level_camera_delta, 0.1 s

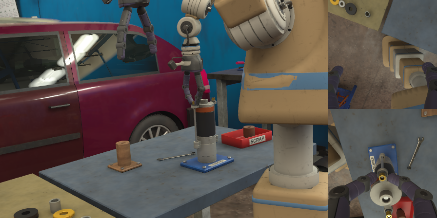R 82 237 1312, 0 100 0, -50 0 87, 17, tips 0 -17 146, 0 16 147. L -62 44 927, 0 100 0, 44 0 90, 126, tips 0 75 146, 0 -74 147. Base. Camera 470, -1 19 98, 100 7 0

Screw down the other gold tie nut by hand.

R500500500500500500498t500503500i500498500 L500500500 B500500500
